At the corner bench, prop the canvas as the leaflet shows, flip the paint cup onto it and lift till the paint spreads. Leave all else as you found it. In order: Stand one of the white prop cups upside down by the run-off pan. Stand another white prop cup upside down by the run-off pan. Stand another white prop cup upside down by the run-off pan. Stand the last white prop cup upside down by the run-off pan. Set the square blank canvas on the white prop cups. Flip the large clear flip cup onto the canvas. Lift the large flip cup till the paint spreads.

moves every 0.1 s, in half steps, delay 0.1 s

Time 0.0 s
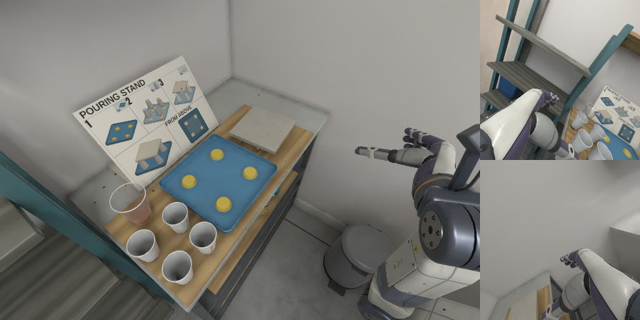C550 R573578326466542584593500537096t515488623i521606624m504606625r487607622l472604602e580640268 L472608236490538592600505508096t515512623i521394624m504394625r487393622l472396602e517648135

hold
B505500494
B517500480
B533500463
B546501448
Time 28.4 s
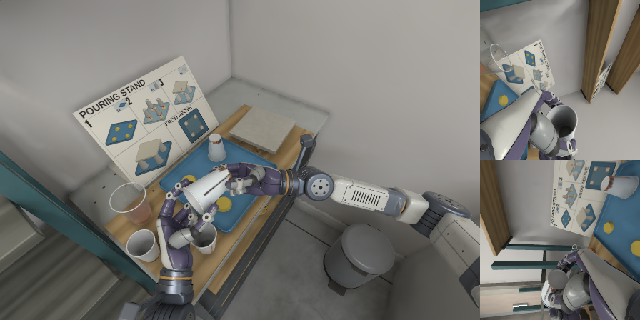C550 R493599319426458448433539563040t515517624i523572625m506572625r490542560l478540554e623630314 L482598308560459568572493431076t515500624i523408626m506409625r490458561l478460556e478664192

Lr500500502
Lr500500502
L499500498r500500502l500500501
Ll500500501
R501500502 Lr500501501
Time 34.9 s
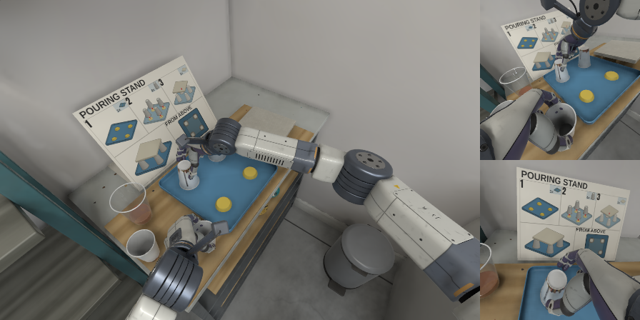C550 R459637360461589477450500586066t515506624i524587626m506587625r490540566l479539559e569602324 L479638305533591525562500422052t515487624i524420625m506419625r490460563l479461556e440624205

R515406493479502519500 L499390498513498487500l500499498e487462509
R528406484470502524500 L498378497517498479500e484466501
R541430476465502530500 L499390498525496469500t501494500i499503500r500499498l500500498e490488488
R551456469461502532500 L499418498533494462500e496518472
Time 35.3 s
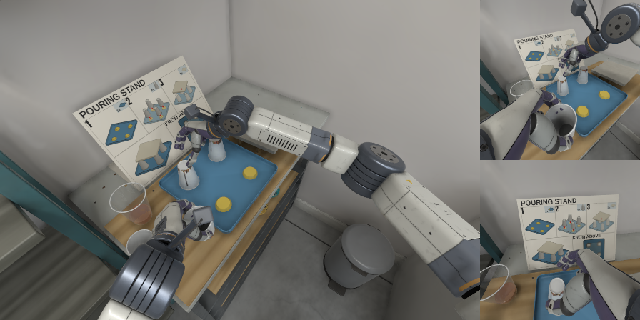C550 R464619357447576462450508586066t515506624i524587626m506587625r490540566l479539559e578601327 L479616305545582537564500423052t515488625i524421625m506420625r490459560l479460554e437618205

R557470466460502533500 L497446499535494458500
R555476464460502533500 L499470498535494458500
R554476462460502533500 L500482500537494457500
R554476462460502533500e580538491 L501488502537494457500
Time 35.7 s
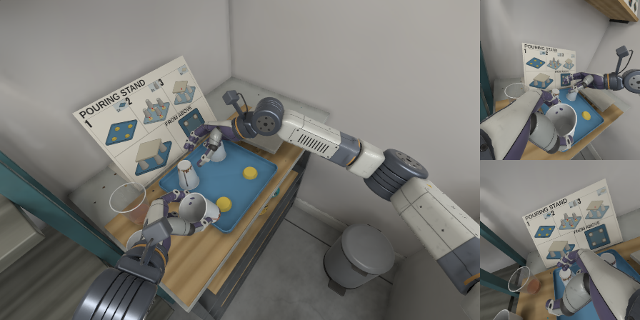C550 R474612349432549446449520584066t515506624i524587626m506587625r490540566l479539559e595609327 L480606306562554556567500426052t515487625i523421626m506420625r490459559l479460553e439628197

R556478461460502533500e580536487 L501492502537494457500
R556480461460502533500 L504492502535494458500
R555478460460500533500 L504492502535494458500
R553478461460500533500 L504490502537494457500
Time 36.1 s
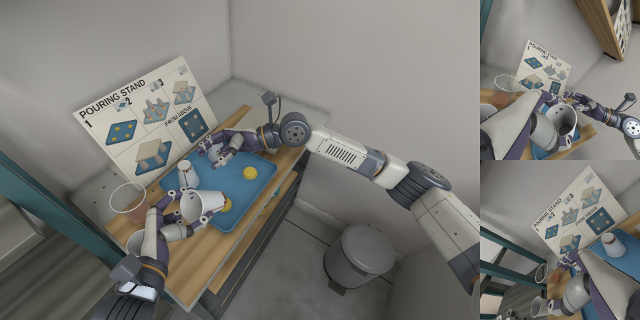C550 R485606340423516438444530577066t515506624i524587626m506587625r490540566l479539559e611617324 L480603307571519568570498428052t515487625i523421626m506420625r490459559l479460553e448643190

R553478461460502533500 L504492502537494457500
R552478459460502533500 L505492504535494458500
R551478457460502533500 L506492506535494458500
R544480462465502530500 L505492504533494462500
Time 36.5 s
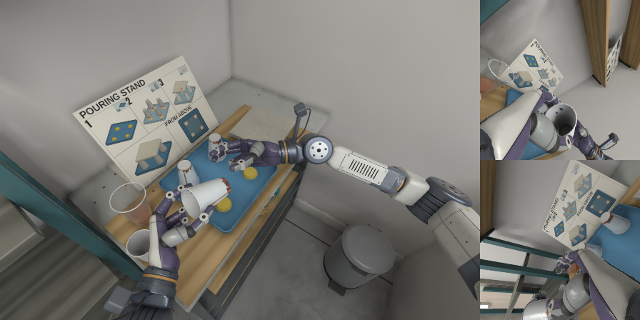C550 R496600332422480440438537569066t515506624i524587626m506587625r490540566l479539559e623624317 L481599308568480571571495430052t515487625i523421626m506420625r490459559l479460553e463657189

R535486470472500523500 L504494502525494469500
R523490480482500516500 L504496502516496480500
L501498502508498490500
hold
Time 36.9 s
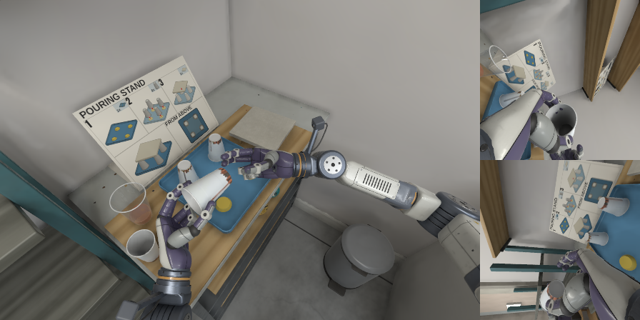C550 R501597328425463445434539564066t515506624i524587626m506587625r490540566l479539559e628630312 L482598308562461569572493431052t515487625i523421626m506420625r490459559l479460553e474663191

hold
hold
R492500491t500506500i500496500m500495500
R484502482
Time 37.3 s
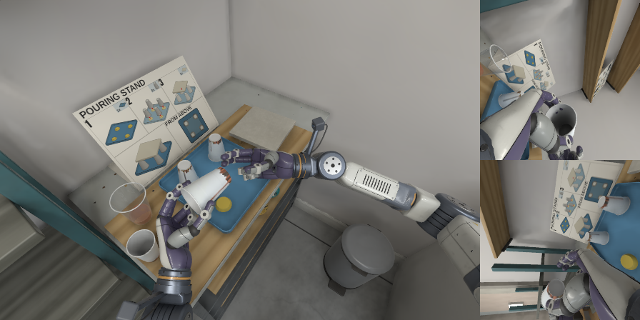C550 R501598328425463445434539564065t515507624i524586626m506586625r490540566l479539559e628630312 L482598308561461569572493431052t515487625i523421626m506420625r490459559l479460553e474663191

R472504468i500496500m500495500
R466504462t500505500i500496500m500495500e488472522
R468504466t500504500i500495500m500495500e489468524
R478502476t500504500i500495500m500495500e492474517
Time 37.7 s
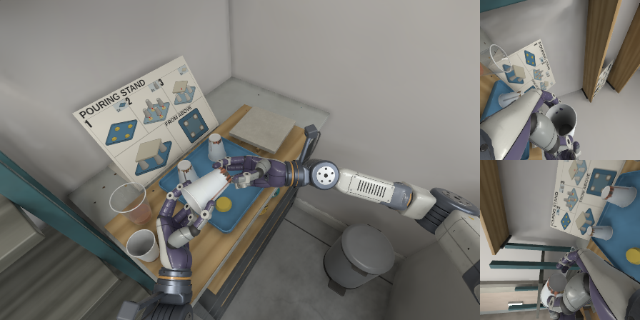C550 R494598321425463445434539564051t515514624i523581626m506579625r490540566l479539559e625626316 L482598308561461569572493431052t515487625i523421626m506420625r490459559l479460553e475663191

R489502486t500504500i500495500m500495500e494486509
Rt500504500i500495500m500495500e499494503
Rt500504500i500495500m500495500
Rt500504500i500494500m500498500
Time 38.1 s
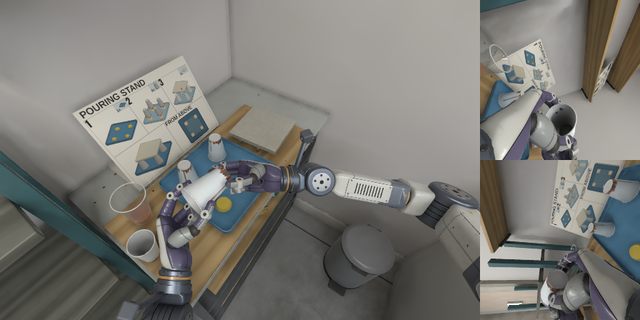C550 R493598319425463445434539564042t515518624i523575626m506574625r490540566l479539559e625624317 L482598308561461568572493431052t515487625i523421626m506420625r490459559l479460553e474663191

Rt500499500i500494500m500501500
Rt500502500i500499500m500498500
Rt501506499i500498499m500496499r500501498l500500498
Rt501506499i500499499m500497499r500500497
Ri500497499m500497499l500500497
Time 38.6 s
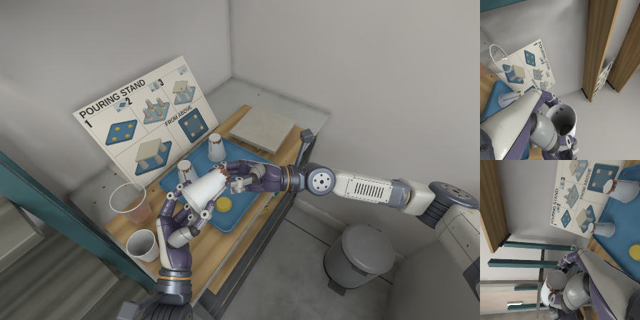C550 R493598319425463445434539564040t515518624i524573626m506573625r490540565l479539558e625624317 L482598308562461568572493431051t515487625i523421626m506421625r490459559l479460553e474663191

Rr500500497
Rt500504500l501501498
Rr500501498 Lt500498500i500502500m500501500
Lt500501500i500499500m500499500
R501500502 Lt500502500i500498500m500498500
Lt500504500i500496500m500495500
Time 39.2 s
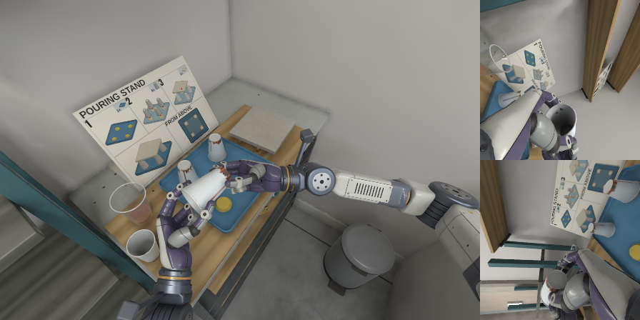C550 R493598319425463445434539564039t515518624i524573625m506573625r490541561l479540555e625624317 L482598308562461568572493431053t515488625i523421626m506420625r490459559l479460553e474663191

Rt500505500l500500499 Lt500510500i500489500m500490500r500500502l500500502
Rt500506499 Lt500512500i500486500m500487500r500500503l500501502
Ri499497500 Li500490500r500500504l501502503
Rr500501499 Ll501502503
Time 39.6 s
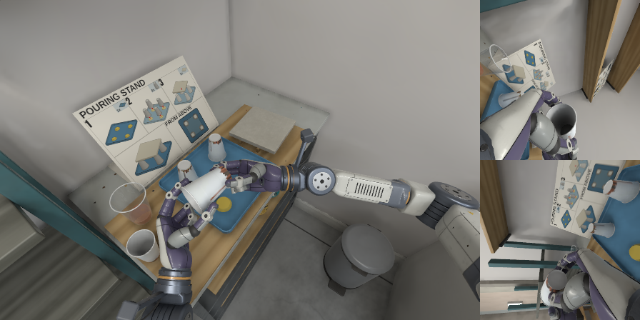C550 R493598319425463445434539564039t515518625i524573625m506573625r490541561l479540555e625624317 L482598308561461569572493431075t515499625i523408626m506408625r490459561l478460555e474663191

Lr500500502
Rt501506499 Lr500500502
Lt500499500r500500502l500499501
Rl500501499
Lr500501501l500499501
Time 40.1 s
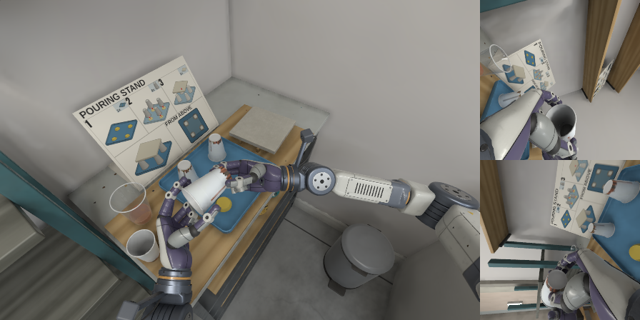C550 R493598319425463445434539564039t515518624i524573626m506573625r490542560l479540554e625624317 L482598308561461569572493431080t515500625i523406626m506406625r490459565l479461558e474663191

L499500498r500501501l500500501
R509500511501502497500 L488500489l500500501
R523500528502500496500 L473500472498500501500
R527498538512500490500 L457502463488496508500e451482458
R515500533526498478500 L452506469470492517500
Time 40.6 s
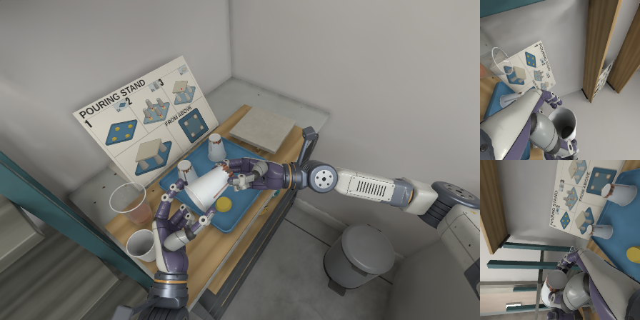C550 R496599323424465445435539565039t515519624i524573626m506573625r490542560l479541554e627624316 L478598304562462569572492431079t515500625i523406626m506406625r490460566l479461559e469661186

R500496529537496469500 L449508480460488523500
R492498524539496465500 L455508489455488527500
R488500522539498465500 L459508496454488528500
R488500522539498465500 L462508496454488525500
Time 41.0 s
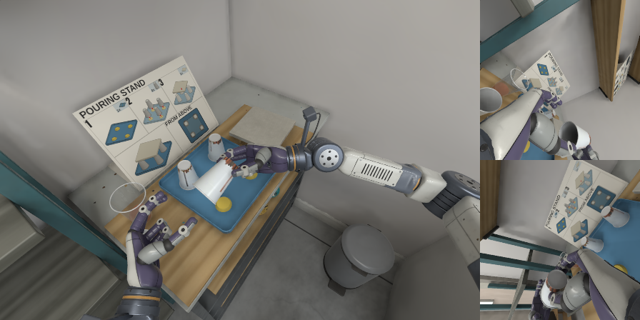C550 R496599328422497438441535573039t515519624i524573626m506573625r490542560l479541554e626613321 L468601301559493580579487440079t515500625i523406626m506406625r490460566l479461559e457653184

R489498519541498464500 L465510497454488525500
R489496519541498464500 L463510498454486528500
R486498519541498464500 L463508498454486528500
R486500519539498465500 L464508499452488526500
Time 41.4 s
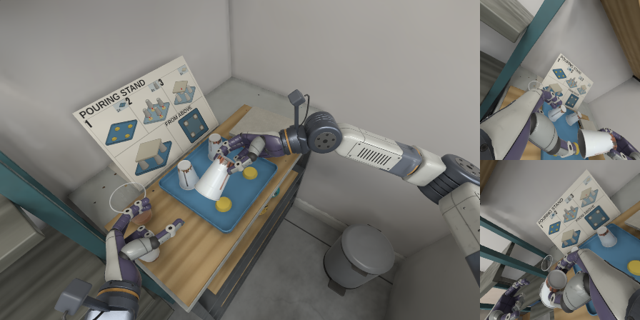C550 R494601332426533441448527581039t515519624i524573626m506573625r490542560l479541554e618605326 L460604301549529582587485453079t515500625i523406626m506406625r490460566l479461559e446641189

R485500514539496465500 L465510501452488526500
R485502514540496467500 L465512501454488528500e465428542
R485510514539498468500 L464512499455488527500e472432542
R486520511537498469500 L464510499454486525500e478430547
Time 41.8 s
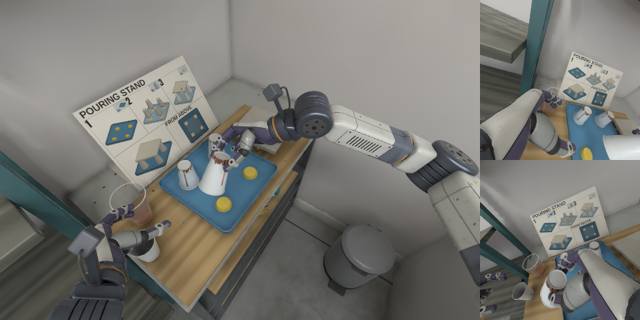C550 R491602336440565453451516586039t515519624i524573626m506573625r490542560l479541554e609598329 L452607300534562571593489465079t515500625i523406626m506406625r490460566l479461559e439627198

R487536509533498469500 L466514503454488525500e488440548
R488556508532498472500t499506499i500496499r499500499 L469520503455488527500e493446545
R492576505529498474500 L473540503462490522500
R496590500523498480500 L478564502470492517500
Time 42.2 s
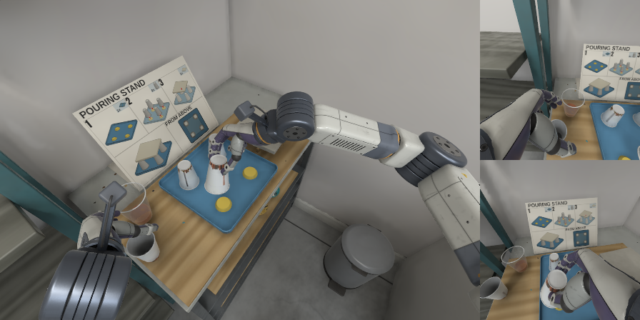C550 R489612339456585470452506588039t515518624i524572625m506573625r490542559l479541553e602596329 L445612299515586549597497477079t515500625i523406626m506406625r490460566l479461559e437617206

R499588498517498486500 L485574503480494510500
R498572497512500490500 L494568502
R499546498507500493500 L500546500
R501520497 L501522497
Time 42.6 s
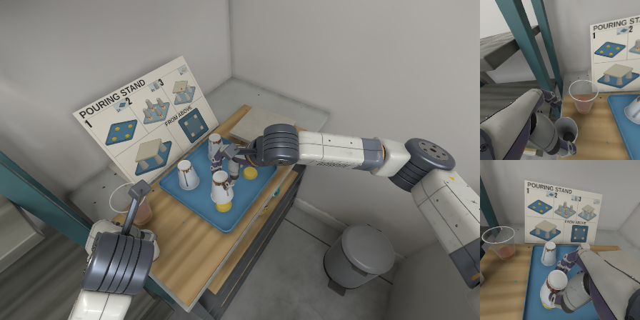C550 R489628339465591480452501588039t514518624i524572625m506573625r490542559l478541553e600601329 L442626300508592539598500480079t515500625i523406626m506406625r490460566l479461559e438621205

Rt502506500
hold
L501500502
R498502501 L498502501
